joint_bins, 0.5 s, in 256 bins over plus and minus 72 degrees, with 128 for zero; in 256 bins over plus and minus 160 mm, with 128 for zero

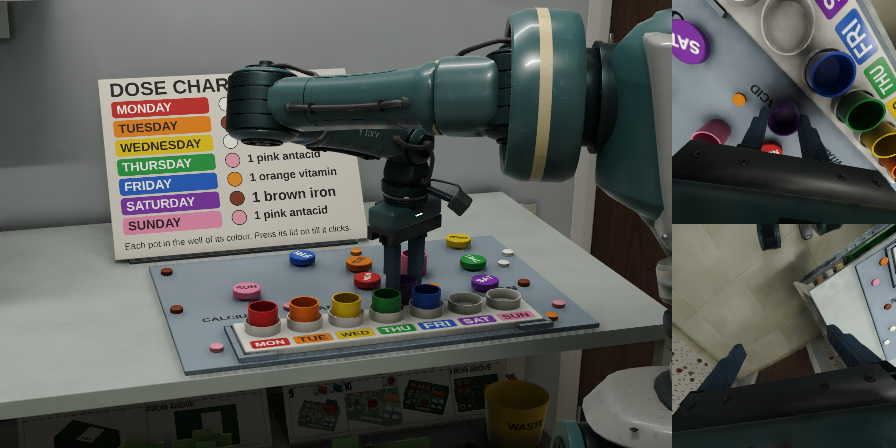R joints 95 40 -84 114 -83 96 -105, 396 -129 239, 0 0 -100, 0 100 0, 110. L joints 68 72 -91 109 -104 71 -89, 389 352 40, 1 -1 -100, -79 61 -1, 39. Torso joints 414. Base. Camera -1117 333 641, 94 7 -32, 8 -100 1

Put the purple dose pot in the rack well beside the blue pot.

128 128 128 128 128 128 128 255 138 130 136 148 135 147 143 81 128 128 128 128
